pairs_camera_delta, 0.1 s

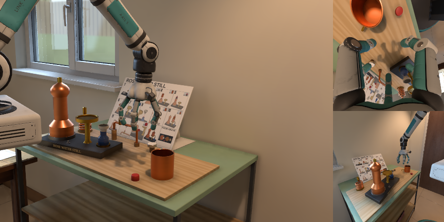R -94 41 1192, -10 96 25, -83 -22 51, 97, tips 0 -57 147, 54 -17 147, 33 46 147, -33 45 147, -54 -18 147. Base. Camera 492, 3 -97 -23

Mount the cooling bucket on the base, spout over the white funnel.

position x=+17 y=+13 z=-15 rotation rx=+0.3 ry=-8.4 rz=-3.4 grip=+1 thumb thumb_x=+0 thumb_y=+0 thumb_z=+0 index index_x=+0 index_y=+0 index_z=+0 middle middle_x=+0 middle_y=+0 middle_z=+0 ring ring_x=+0 ring_y=+0 ring_z=+0 little little_x=+0 little_y=+0 little_z=+0 | base forward=+0 left=+0 turn_left=+0.0
